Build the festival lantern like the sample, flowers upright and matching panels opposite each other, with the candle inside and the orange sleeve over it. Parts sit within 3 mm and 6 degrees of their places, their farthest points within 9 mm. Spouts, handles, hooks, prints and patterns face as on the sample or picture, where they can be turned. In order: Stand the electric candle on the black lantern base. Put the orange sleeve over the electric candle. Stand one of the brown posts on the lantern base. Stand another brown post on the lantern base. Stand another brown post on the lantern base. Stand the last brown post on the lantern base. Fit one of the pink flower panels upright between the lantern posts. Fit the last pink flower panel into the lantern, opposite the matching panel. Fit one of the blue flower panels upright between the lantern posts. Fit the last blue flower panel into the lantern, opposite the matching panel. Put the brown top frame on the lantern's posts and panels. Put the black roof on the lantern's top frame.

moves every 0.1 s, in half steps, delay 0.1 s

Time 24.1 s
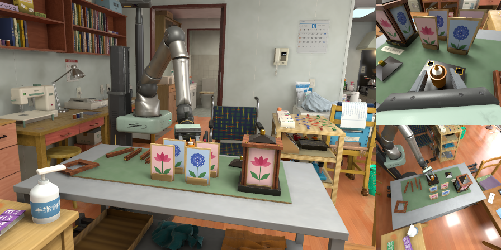C512 R504586534512557419401501485055e482467609

R486472545527508498500
R464476535530508497500
R442486517532508497500
R424496498534508498500
R418502489536508499500
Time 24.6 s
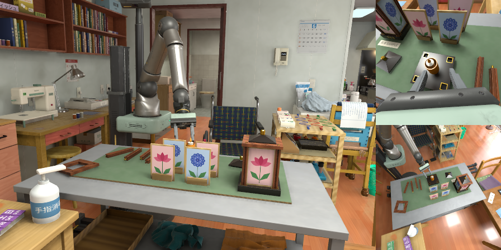C512 R495581542509577436400506493055e471456618

R421504486537508498500
R428504489537510498500
R436504492537510498500
R442504494537508498500e513516482
R442502494536508499500e512520474
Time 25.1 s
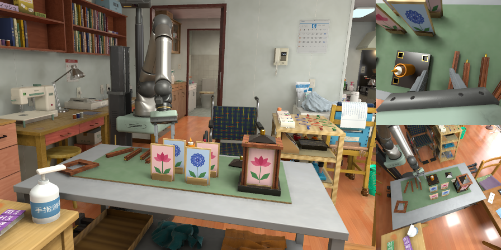C512 R474582539506594465400508504055e469457615

R447502498536508499500e505524466
R445502496536510499500
R446502495535510496500
R448502496535508496500
R448500496537508498500
